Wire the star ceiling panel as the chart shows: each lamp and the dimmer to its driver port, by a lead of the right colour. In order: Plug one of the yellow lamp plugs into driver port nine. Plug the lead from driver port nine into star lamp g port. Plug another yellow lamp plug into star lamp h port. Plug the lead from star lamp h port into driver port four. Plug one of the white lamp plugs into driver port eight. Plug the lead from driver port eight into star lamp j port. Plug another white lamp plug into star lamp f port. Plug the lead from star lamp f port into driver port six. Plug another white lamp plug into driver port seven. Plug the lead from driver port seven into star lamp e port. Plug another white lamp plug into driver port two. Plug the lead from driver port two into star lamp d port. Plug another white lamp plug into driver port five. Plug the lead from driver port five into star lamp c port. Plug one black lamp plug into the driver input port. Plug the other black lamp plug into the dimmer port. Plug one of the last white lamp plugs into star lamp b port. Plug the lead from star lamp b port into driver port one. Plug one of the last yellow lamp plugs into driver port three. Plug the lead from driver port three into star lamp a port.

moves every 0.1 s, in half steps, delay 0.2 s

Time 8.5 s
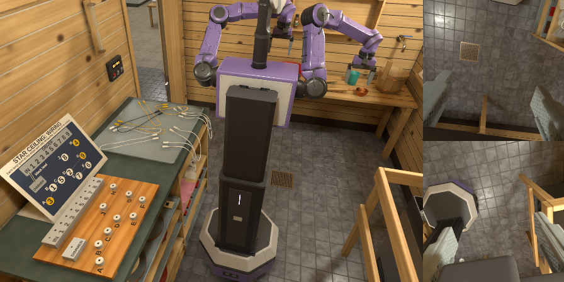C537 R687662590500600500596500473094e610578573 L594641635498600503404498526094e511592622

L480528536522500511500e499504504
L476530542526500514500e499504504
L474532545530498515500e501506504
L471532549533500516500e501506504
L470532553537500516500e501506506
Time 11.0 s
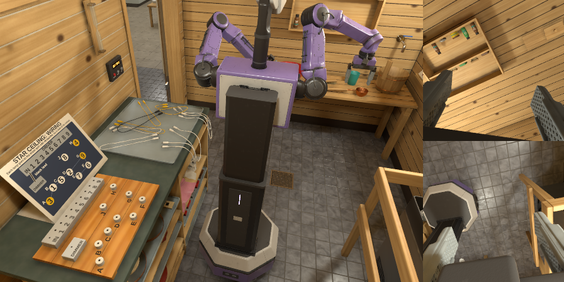C537 R687662590500600500596500473094e611578573 L589656661534498594424440526094e511603630

L472518461482548431500e474520517
L446522504463534416500e466518517
L432524528452528412500e462518516
L425526535448528411500e460518516
L419530531444528412500e458518513
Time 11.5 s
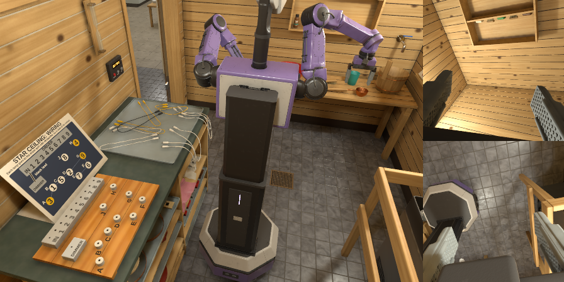C537 R687662590500600500596500473094e611578573 L588659649560482578422468553094e507606633

L409538531441530415500e454518512
L392546534440528419500e446518511
L377554537438526421500e441518509
L366560530433526424500e437520507
L360562521431524423500e433518506
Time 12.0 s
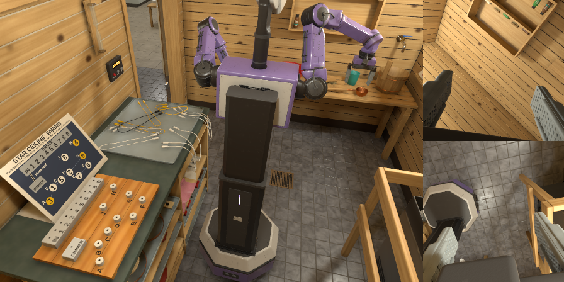C537 R688662590500600500596500473094e611578573 L568667656562474574440545566094e495610636

L359560508427524423500e434518502
L360560496425524422500e436520500
L360558484421522421500e433520496
L361556471417520420500e432520493
L364552458413518420500e433520489
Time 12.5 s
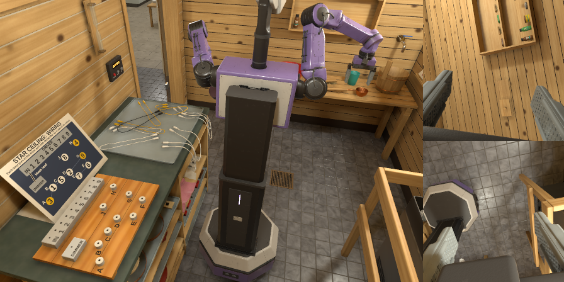C537 R687662590500600500596500473094e611578573 L539680659562478575490593536094e482614637

L368550447411516419500e435518488
L374546438410512417500e434522483
L381540429408508414500e436520482
L389534420406504414500e437518478
L394528413407500412500e441518479
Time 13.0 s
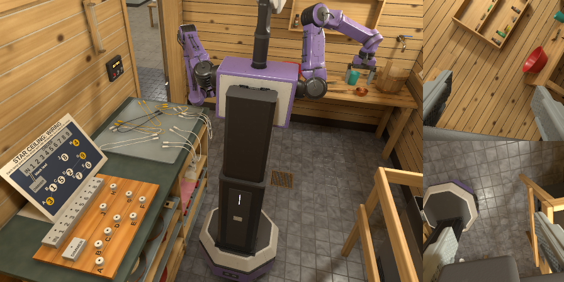C537 R687662590500600500596500473094e611578573 L512690649562490578546585474094e469617634

L402522407405496410500e440518475
L411516403405492410500e444518473
L420510398405488410500e449516472
L429504396407484410500e451518471
L432504389414482426500e453514471
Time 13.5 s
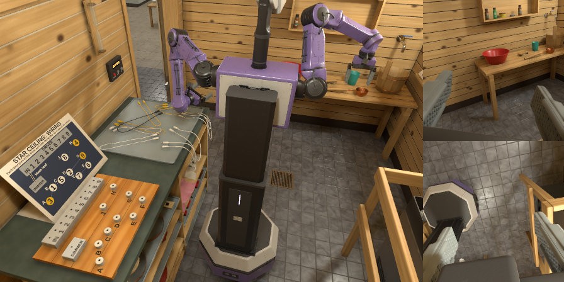C537 R687662590500600500596500473094e611578573 L493695632560504580578520440094e459620630

L434514389443496488500e475510484
L438526402484522556500e501502504
L440532421516548604500e525500518
L440534438535566622500e535496526
L439532444538578623500e539496527
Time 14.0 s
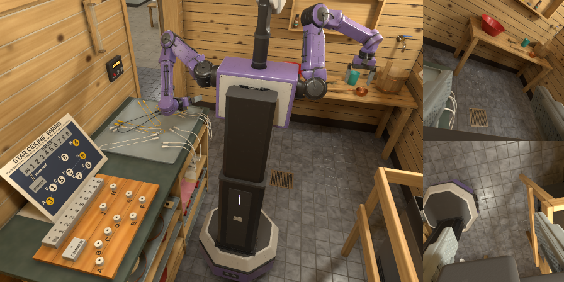C537 R687662590500600500596500473094e611578573 L478698610559526577580467450094e452623626

L434528447538584617500e540498525
L430522448534588608500e540498525
L425518451529590601500e540500523
L424512455525592591500e540500523
L423506459520592584500e540502521
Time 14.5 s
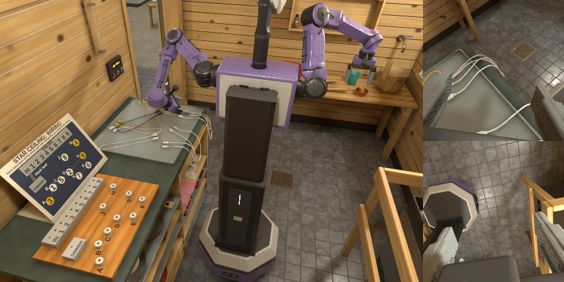C537 R687662590500600500596500473094e611578573 L465704598557560556540540417094e459622630

L424502463518592578500e538504521
L424498465513592570500e537504518
L425494469511588564500e533508517
L428490474506586557500
L431486477503582552500
